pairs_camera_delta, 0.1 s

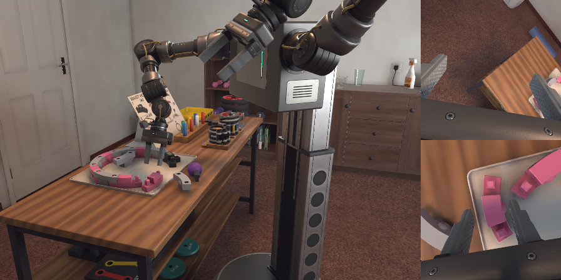R -219 84 1330, -14 99 -8, -94 -11 34, 46. L 8 -159 727, -74 67 10, -33 -48 81, 110. Base. Camera 597, 0 -95 -31

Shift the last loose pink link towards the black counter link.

R: position x=+0 y=+5 z=+1 rotation rx=+0.0 ry=+0.1 rz=+0.0 | L: position x=+0 y=+0 z=+0 | base forward=+0 left=+0 turn_left=+0.0
